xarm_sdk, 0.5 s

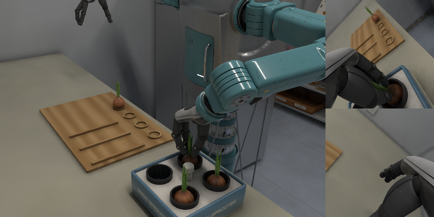R 442 -275 1114, 0 0 -100, 100 0 0, 96, tips 15 -12 123, 21 106 124, 4 106 125. L 404 430 943, 0 0 -100, -32 95 0, 7, tips 15 -33 125, 22 -57 126, 4 -54 126. Base. Camera 716 949 1345, -38 -81 -44, -91 42 1
right.set_servo_cartesian([442.0, -274.6, 1114.3, 180.0, 0.0, 90.0])
right.set_gripper_position(850)
right.move_thumb(15.0, -12.0, 123.1)
right.move_index(21.2, 105.6, 124.3)
right.move_middle(4.0, 106.3, 125.3)
left.set_servo_cartesian([404.3, 430.3, 942.6, 180.0, 0.2, -161.6])
left.set_gripper_position(60)
left.move_thumb(14.8, -33.3, 124.7)
left.move_index(21.6, -56.6, 125.7)
left.move_middle(3.8, -53.6, 126.1)
base.move(0.0, 0.0, 0.0)

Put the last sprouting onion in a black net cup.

left.set_servo_cartesian([404.2, 430.5, 964.4, 180.0, 0.2, -161.6])
left.set_gripper_position(251)
left.move_thumb(14.8, -24.6, 124.7)
left.move_index(21.6, -68.1, 125.7)
left.move_middle(3.7, -67.1, 125.6)
base.move(-0.1, 0.1, 0.0)
